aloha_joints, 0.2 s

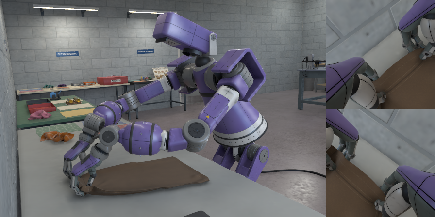R joints 94 23 -79 66 49 -51 43, 669 -69 816, -2 8 -100, 99 16 -1, 1, tips 18 45 120, 21 59 124, 5 62 124, -13 58 122. L joints 79 14 -45 65 34 -62 21, 668 61 815, -3 -7 -100, -97 23 1, 1, tips 16 -44 120, 20 -59 124, 4 -61 124, -13 -59 122. Torso joints 409. Base. Camera 832 980 1257, -47 -87 -18, -88 48 -5
[1.374, 0.248, -0.793, 1.130, 0.589, -1.081, 0.371, 0.01, 0.016, -0.044, 0.120, 0.020, -0.059, 0.124, 0.004, -0.061, 0.124, -0.013, -0.059, 0.122, 1.641, 0.397, -1.371, 1.153, 0.850, -0.896, 0.756, 0.01, 0.018, 0.045, 0.120, 0.021, 0.059, 0.124, 0.005, 0.062, 0.124, -0.013, 0.058, 0.122, 0.409, 0.000, 0.000, 0.000]

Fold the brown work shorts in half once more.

[1.365, 0.254, -0.795, 1.136, 0.585, -1.087, 0.375, 0.00, 0.019, -0.065, 0.110, 0.020, -0.042, 0.118, 0.004, -0.052, 0.121, -0.013, -0.057, 0.121, 1.633, 0.404, -1.373, 1.162, 0.846, -0.902, 0.762, 0.00, 0.019, 0.065, 0.110, 0.020, 0.042, 0.118, 0.004, 0.053, 0.121, -0.013, 0.057, 0.122, 0.409, 0.000, 0.000, 0.000]
